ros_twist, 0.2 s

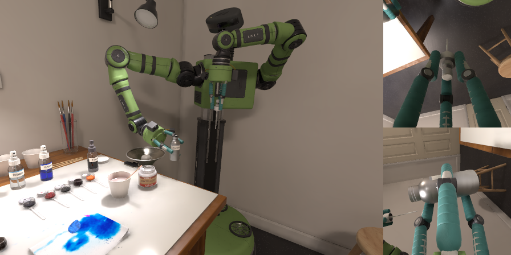R 332 -290 97, 76 60 -24, 15 -52 -84, 50. L 322 -136 258, 0 -1 -100, -74 68 -1, 24. Camera 1050 -419 353, -94 24 -23, 24 97 5

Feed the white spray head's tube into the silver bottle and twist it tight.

right_twist: {linear: {x: -0.021, y: 0.234, z: -0.012}, angular: {x: 0.01, y: 0.00, z: 0.38}}
right_gripper: {position: 0.012}
left_twist: {linear: {x: 0.000, y: 0.000, z: 0.000}, angular: {x: 0.00, y: 0.00, z: 0.00}}
left_gripper: {position: 0.000}
